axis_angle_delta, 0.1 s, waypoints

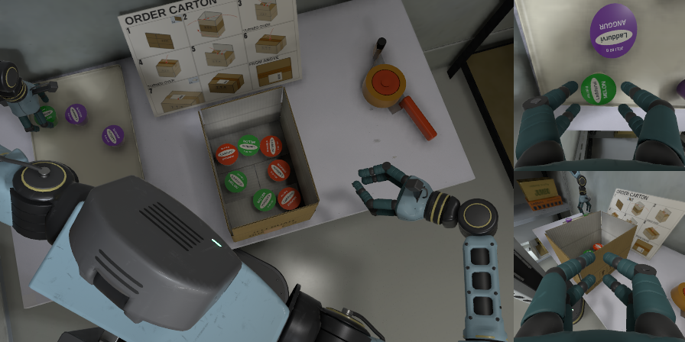R 387 -203 291, 0 91 -41, 100 0 0, 10, tips 19 -13 132, 19 13 131, -19 13 131, -19 -13 131. L 251 600 66, 0 0 -100, -73 -69 0, 58, tips 19 37 131, 19 -37 131, -19 -37 131, -19 37 131. Base. Camera 85 -115 1250, 23 12 -97, 45 -89 0

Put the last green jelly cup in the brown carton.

right position: 0.0 -0.1 0.0; rotation: 0.94 -0.32 -0.08 0.1; gripper: 1.0; thumb: 0.0 0.0 0.0; index: 0.0 0.0 0.0; middle: 0.0 0.0 0.0; ring: 0.0 0.0 0.0
left position: 0.2 -0.2 -0.3; gripper: 5.7; index: 0.0 0.0 0.0; middle: 0.0 -0.1 0.0; ring: 0.0 0.0 0.0
base: 0.0 0.0 0.0
